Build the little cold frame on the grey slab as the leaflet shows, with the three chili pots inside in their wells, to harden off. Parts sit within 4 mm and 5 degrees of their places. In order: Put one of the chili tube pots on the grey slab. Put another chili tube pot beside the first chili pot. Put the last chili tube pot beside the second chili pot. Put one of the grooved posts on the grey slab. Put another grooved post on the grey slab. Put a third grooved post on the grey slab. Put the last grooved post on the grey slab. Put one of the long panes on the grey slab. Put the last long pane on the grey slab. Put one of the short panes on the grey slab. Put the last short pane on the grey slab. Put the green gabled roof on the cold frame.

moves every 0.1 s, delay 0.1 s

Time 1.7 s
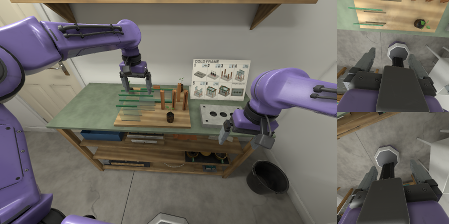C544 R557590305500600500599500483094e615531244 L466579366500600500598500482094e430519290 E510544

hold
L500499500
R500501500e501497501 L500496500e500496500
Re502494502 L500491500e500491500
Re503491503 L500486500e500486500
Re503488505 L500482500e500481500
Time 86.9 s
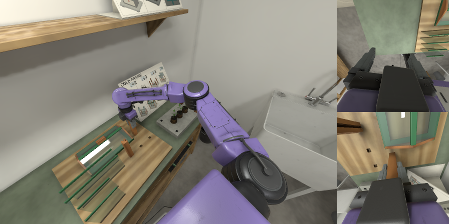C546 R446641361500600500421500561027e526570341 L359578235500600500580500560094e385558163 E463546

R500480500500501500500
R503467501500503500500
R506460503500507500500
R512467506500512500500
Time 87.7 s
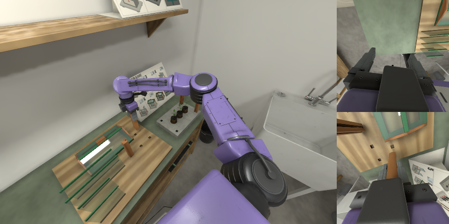C546 R451628364500600501435500576027e531562341 L359578235500600500580500560094e385558163 E463546

R522497513500524500500
R522497514500524500500
R523497513500524499500
R523497514500524499500
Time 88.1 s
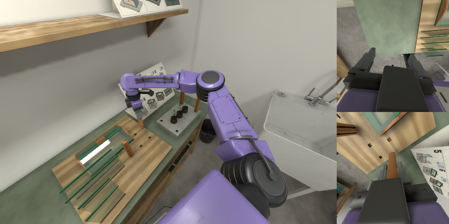C546 R458627368500600500458500591027e536560342 L359578235500600500580500560094e385558163 E463546

R522497514500525500500e517497501
R522498514500525500500
R522497513500525500500
R522497513500524500500
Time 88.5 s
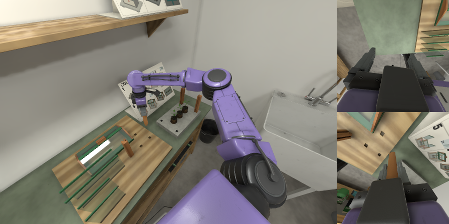C546 R465626372500600500483500599027e541559342 L359578235500600500580500560094e385558163 E463546

R522497513500524500500
R522498514500524500500
R523498514500524500500
R523498514500525500500
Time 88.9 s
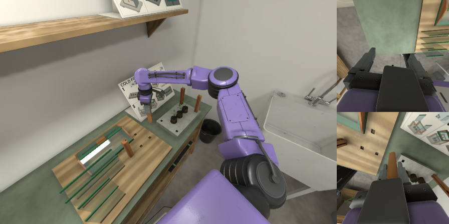C546 R472626377500600500510500600027e546557342 L359578235500600500580500560094e385558163 E463546

R523497514500525500500e514499499
R522497513499525500500
R522497513500524499500
R522497514500524499500
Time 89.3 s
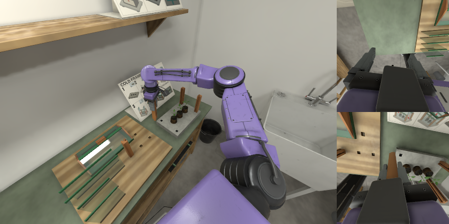C546 R479625381500600500536500593027e551556341 L359578235500600500580500560094e385557163 E463546

R522499514500524500500
R521505513500523500500
R518513511500520500500
R513521507500514500500
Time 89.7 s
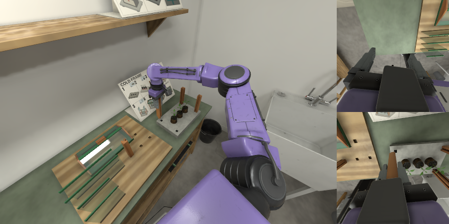C546 R486625385500600500558500581027e555555340 L359578235500600500580500560094e385557163 E463546

R507524504e503511503
R503519502
hold
R500504500
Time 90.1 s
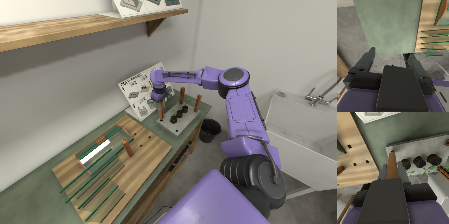C546 R488632386500600500566500575027e556558341 L359578235500600500580500560094e385558163 E463546

hold
hold
R500501500
R500502500
R500504500500499500500
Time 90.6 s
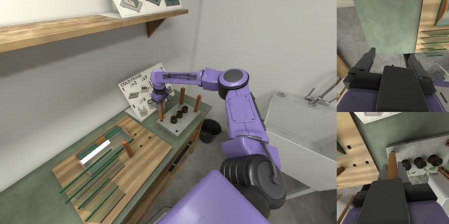C546 R488633387500600500566500575027e556559341 L359578235500600500580500560094e385558163 E463546

R500505500
R500507500
R500507500
R500508500
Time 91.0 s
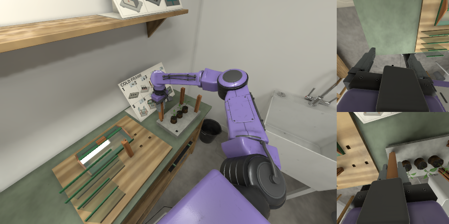C546 R488634387500600500565500576027e556559341 L359578235500600500580500560094e385558163 E463546

R500508500
R500508500
R500507500
R501507500
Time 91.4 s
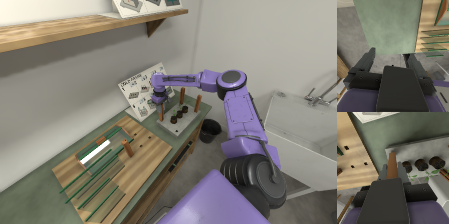C546 R488637387500600500565500576027e555560341 L359578235500600500580500560094e385558163 E463546

R501508500
R500508500
R500507500
hold
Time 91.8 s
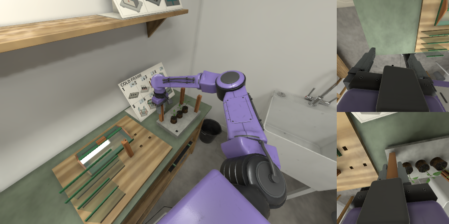C546 R488639387500600500565500576027e555561342 L359578235500600500580500560094e385558163 E463546

hold
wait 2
R500500501
hold
hold
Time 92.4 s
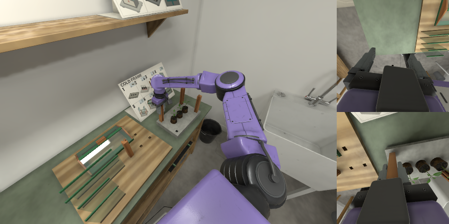C546 R488639387500600500565500576027e555561342 L359578235500600500580500560094e385558163 E463546

hold
R500501500501500500515
hold
hold
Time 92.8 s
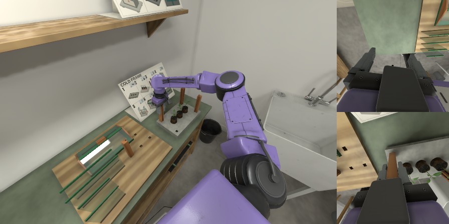C546 R488640387500600500565500576042e554561342 L359578235500600500580500560094e385558163 E463546

R500500500500500500500
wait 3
R501488500
R501475500
R500458499
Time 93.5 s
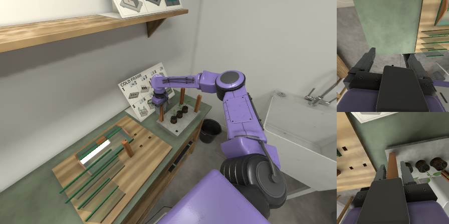C546 R488638387500600500565500576042e555561342 L359578235500600500580500560094e385558163 E463546

R497448495
R488451481e503480494
R477463464e498482495
R468479450499499500500e493485496
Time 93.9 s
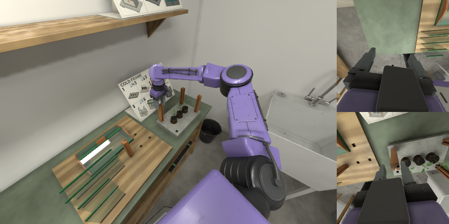C546 R486624384500600500565500576042e556555340 L359578235500600500580500560094e385558163 E463546

R462491442499499500503e487486497
R460499438499498500500e481487498
R459502437e476488498
R459503437e472488497
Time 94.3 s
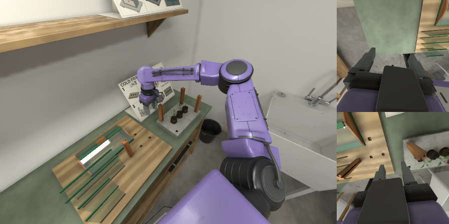C546 R474620366500600500564500577045e553550339 L359578235500600500580500560094e385558163 E463546

R459504436499499500500e468488496
R459504436499498500500e465490495
R460504436500498500503e462489493
R460504438e460490491
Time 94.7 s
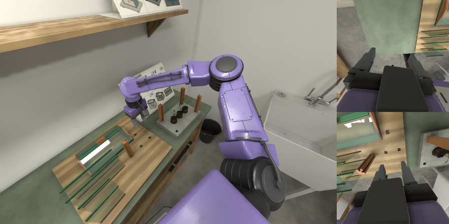C546 R461622347500600500563500578045e543546338 L359578235500600500580500560094e385558163 E463546

R463503441e460491489
R469503450499499501500
R476502462
R485501477
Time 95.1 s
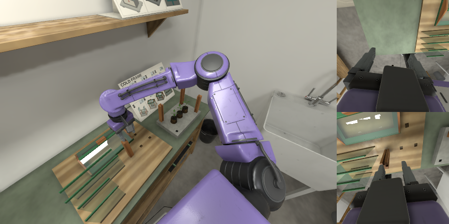C546 R450622329500600500562500578048e531543335 L359578235500600500580500560094e385558163 E463546

hold
hold
hold
R500500499
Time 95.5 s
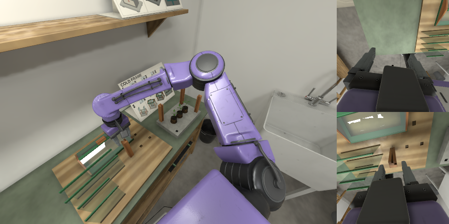C546 R447623325500600499562501579048e527542333 L359578235500600500580500560094e385558163 E463546

hold
hold
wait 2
R500511501501499499500
R500523501
